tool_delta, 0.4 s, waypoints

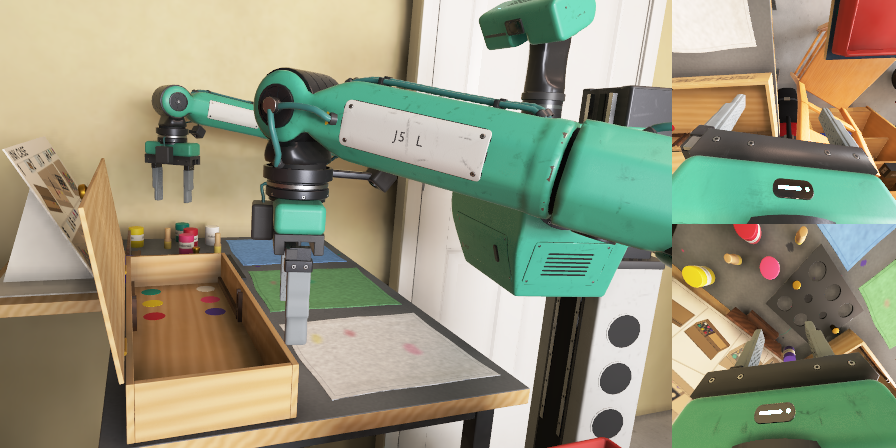R -356 194 1171, 1 100 0, 97 -1 -23, 61. L -34 200 526, 0 100 0, 14 0 -99, 110. Base. Camera 351, 1 20 98, 100 -6 0

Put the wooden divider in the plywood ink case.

R476467520501500469489 L500500500
